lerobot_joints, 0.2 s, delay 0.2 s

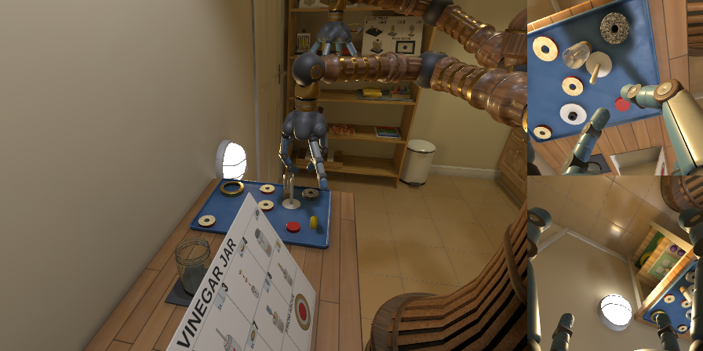R joints 55 109 -79 94 110 -99 -48, 688 -320 359, 0 0 -100, 0 100 0, 195, tips 0 -110 179, 109 0 179, 0 109 179, -109 0 179. L joints -63 90 85 118 -92 -94 -11, 593 172 165, 0 0 -100, -71 -70 0, 28, tips 0 24 179, 146 0 158, 0 -24 179, -146 0 157. Torso joints 315. Base. Camera 299 912 586, 44 -75 -50, -87 -50 -2
{"right_j1.pos": 54.9, "right_j2.pos": 109.4, "right_j3.pos": -79.4, "right_j4.pos": 93.6, "right_j5.pos": 110.1, "right_j6.pos": -98.7, "right_j7.pos": -47.9, "right_grip.pos": 100, "right_thumb_x.pos": 0.0, "right_thumb_y.pos": -109.6, "right_thumb_z.pos": 178.9, "right_index_x.pos": 109.4, "right_index_y.pos": 0.0, "right_index_z.pos": 179.0, "right_middle_x.pos": 0.0, "right_middle_y.pos": 109.4, "right_middle_z.pos": 179.0, "right_ring_x.pos": -109.4, "right_ring_y.pos": 0.0, "right_ring_z.pos": 179.0, "left_j1.pos": -63.2, "left_j2.pos": 90.1, "left_j3.pos": 85.2, "left_j4.pos": 118.2, "left_j5.pos": -92.3, "left_j6.pos": -94.1, "left_j7.pos": -10.5, "left_grip.pos": 15, "left_thumb_x.pos": 0.0, "left_thumb_y.pos": 24.0, "left_thumb_z.pos": 179.3, "left_index_x.pos": 145.6, "left_index_y.pos": 0.0, "left_index_z.pos": 157.5, "left_middle_x.pos": 0.0, "left_middle_y.pos": -24.0, "left_middle_z.pos": 178.6, "left_ring_x.pos": -145.7, "left_ring_y.pos": 0.0, "left_ring_z.pos": 157.4, "t1.pos": 315.4, "forward.pos": 0.0, "left.pos": 0.0, "turn_left.pos": 0.0}

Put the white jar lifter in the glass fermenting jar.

{"right_j1.pos": 54.9, "right_j2.pos": 109.3, "right_j3.pos": -79.4, "right_j4.pos": 93.8, "right_j5.pos": 110.1, "right_j6.pos": -98.6, "right_j7.pos": -47.8, "right_grip.pos": 100, "right_thumb_x.pos": 0.0, "right_thumb_y.pos": -109.6, "right_thumb_z.pos": 178.9, "right_index_x.pos": 109.4, "right_index_y.pos": 0.0, "right_index_z.pos": 179.0, "right_middle_x.pos": 0.0, "right_middle_y.pos": 109.4, "right_middle_z.pos": 179.0, "right_ring_x.pos": -109.4, "right_ring_y.pos": 0.0, "right_ring_z.pos": 179.0, "left_j1.pos": -60.8, "left_j2.pos": 89.5, "left_j3.pos": 86.9, "left_j4.pos": 112.1, "left_j5.pos": -90.4, "left_j6.pos": -93.0, "left_j7.pos": -6.7, "left_grip.pos": 14, "left_thumb_x.pos": 0.0, "left_thumb_y.pos": 23.8, "left_thumb_z.pos": 178.9, "left_index_x.pos": 145.7, "left_index_y.pos": 0.0, "left_index_z.pos": 157.7, "left_middle_x.pos": 0.0, "left_middle_y.pos": -23.0, "left_middle_z.pos": 178.6, "left_ring_x.pos": -145.8, "left_ring_y.pos": 0.0, "left_ring_z.pos": 157.3, "t1.pos": 316.4, "forward.pos": 0.0, "left.pos": -0.1, "turn_left.pos": 0.0}
